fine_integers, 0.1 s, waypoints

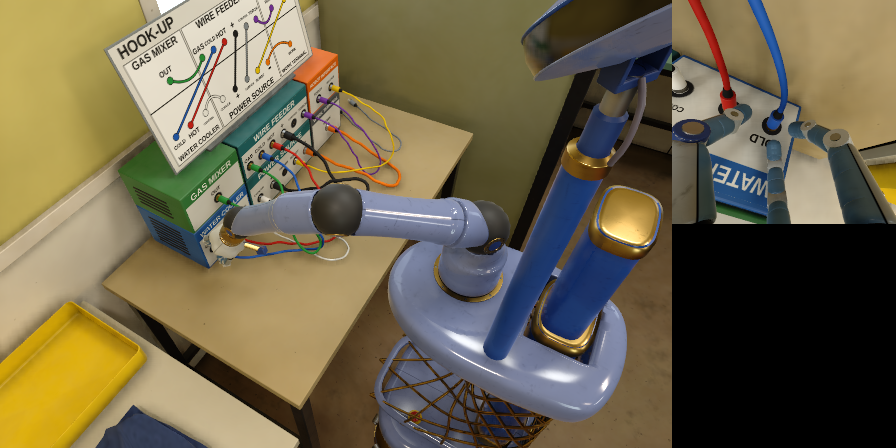R 673 204 886, 53 -6 -85, 12 99 0, 42, tips 0 -47 147, 8 9 146, -27 1 150. Base. Camera -35 684 1911, 36 -53 -76, -85 -52 -4
67335,20376,88625,1555,25767,-393,4195,0,-4741,14728,847,925,14612,-2696,82,15018,0,0,0

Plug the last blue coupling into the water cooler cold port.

64079,20568,91893,1599,25770,-432,3350,0,-4541,14728,947,725,14612,-1296,582,14718,-10,16,11
